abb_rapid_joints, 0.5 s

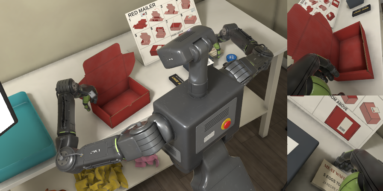R joints 26 63 -20 59 74 -49 -14, 498 -612 15, -1 1 -100, 99 -15 -1, 74, tips 15 4 125, 21 92 126, 4 93 125, -13 94 121, -27 91 108. L joints 54 42 -40 97 79 -81 -23, 507 170 163, 0 0 -100, -46 89 0, 34, tips 15 -22 125, 21 -71 125, 4 -71 125, -13 -72 121, -27 -74 109. Torso joints 416. Base. Camera -654 700 1391, 59 -41 -69, -64 -76 -9
T_ROB_R: MoveAbsJ [26.1,63.2,-20.5,59.0,74.2,-48.6,-13.9], vmax, fine, tool0;
T_ROB_R: g_MoveTo 74.2;
T_ROB_R: Set_thumb [15.3,3.6,124.8];
T_ROB_R: Set_index [20.7,92.4,125.7];
T_ROB_R: Set_middle [4.0,93.2,125.0];
T_ROB_R: Set_ring [-12.5,94.0,121.5];
T_ROB_R: Set_little [-26.6,91.3,108.3];
T_ROB_L: MoveAbsJ [53.7,42.1,-39.6,97.5,79.4,-80.5,-22.8], vmax, fine, tool0;
T_ROB_L: g_MoveTo 34.0;
T_ROB_L: Set_thumb [15.2,-22.3,124.7];
T_ROB_L: Set_index [21.2,-71.2,125.3];
T_ROB_L: Set_middle [3.7,-71.5,125.4];
T_ROB_L: Set_ring [-12.8,-71.6,121.3];
T_ROB_L: Set_little [-27.3,-73.6,109.4];
Set_torso [416.1];
Set_base [0.0,0.0,0.0];

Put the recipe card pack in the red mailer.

T_ROB_R: MoveAbsJ [26.2,63.0,-20.5,58.7,74.0,-48.5,-14.2], vmax, fine, tool0;
T_ROB_R: g_MoveTo 54.5;
T_ROB_R: Set_thumb [15.2,12.5,124.6];
T_ROB_R: Set_index [20.7,82.1,125.8];
T_ROB_R: Set_middle [4.1,80.7,125.9];
T_ROB_R: Set_ring [-12.5,80.5,121.5];
T_ROB_R: Set_little [-27.6,79.3,109.3];
T_ROB_L: MoveAbsJ [53.7,42.0,-39.6,97.5,79.4,-80.6,-22.7], vmax, fine, tool0;
T_ROB_L: g_MoveTo 33.6;
T_ROB_L: Set_index [21.1,-70.9,125.2];
